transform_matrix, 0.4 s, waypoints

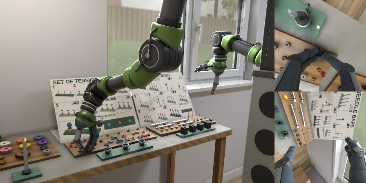R 457 -266 256, 69 -8 -72, 72 4 69, 126, tips 0 -75 146, 12 74 147, -12 74 147. L 439 386 29, 1 0 -100, -37 93 0, 12, tips 0 15 145, 12 -14 147, -12 -14 147. Base. Camera -420 669 423, 84 -50 -19, -51 -86 2
right matrix: 0.031 0.723 0.690 0.457 0.996 0.036 -0.083 -0.266 -0.085 0.689 -0.719 0.256; gripper: 0.126; thumb: 0.000 -0.075 0.146; index: 0.012 0.074 0.147; middle: -0.012 0.074 0.147
left matrix: -0.929 -0.369 0.007 0.439 -0.369 0.929 0.002 0.386 -0.007 0.000 -1.000 0.029; gripper: 0.012; thumb: 0.000 0.015 0.145; index: 0.012 -0.014 0.147; middle: -0.012 -0.014 0.147
base: 0.000 0.000 0.000

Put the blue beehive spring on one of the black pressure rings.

right matrix: 0.031 0.723 0.690 0.456 0.996 0.036 -0.083 -0.267 -0.085 0.690 -0.719 0.256
left matrix: -0.929 -0.370 0.006 0.439 -0.370 0.929 0.002 0.386 -0.007 0.000 -1.000 0.026; gripper: 0.011; thumb: 0.000 0.013 0.145; index: 0.012 -0.012 0.147; middle: -0.012 -0.012 0.147
